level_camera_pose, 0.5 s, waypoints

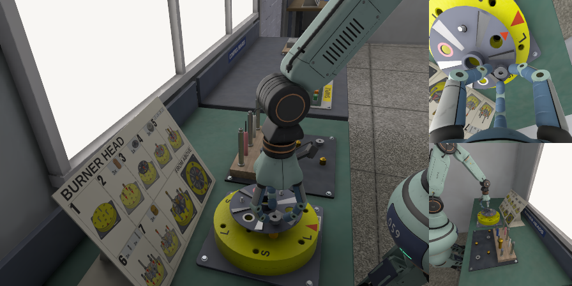R 101 474 509, 0 100 0, 5 0 -100, 34, tips 0 -25 147, 22 13 147, -21 12 147. Base. Camera 1448, -3 51 86, 100 5 0
R525619377500600500505500400034t500500500i500500500m500500500 B500500500

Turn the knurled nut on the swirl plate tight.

R525620377500600500594500466033m500499500
